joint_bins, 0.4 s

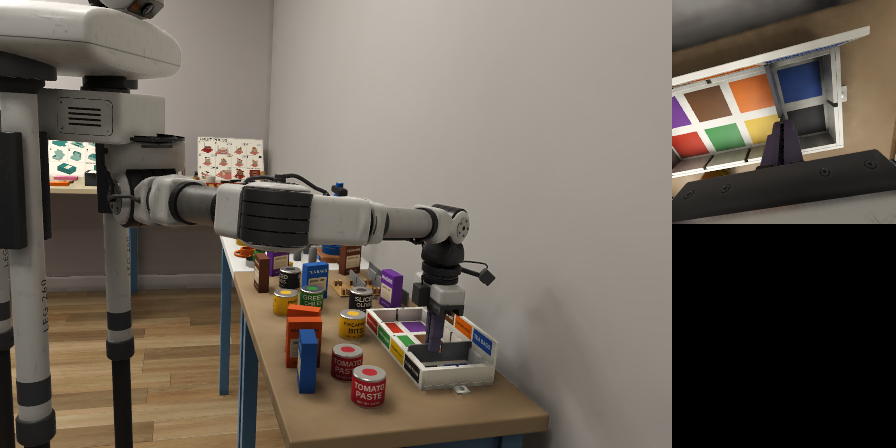R joints 47 95 -96 96 -86 84 -150, 770 8 49, -1 0 -100, 32 -95 0, 3. Torso joints 607. Base. Camera 621 -958 452, -4 98 -20, 100 6 6

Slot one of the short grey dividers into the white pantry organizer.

127 125 125 127 125 126 128 1 128 128 128 128
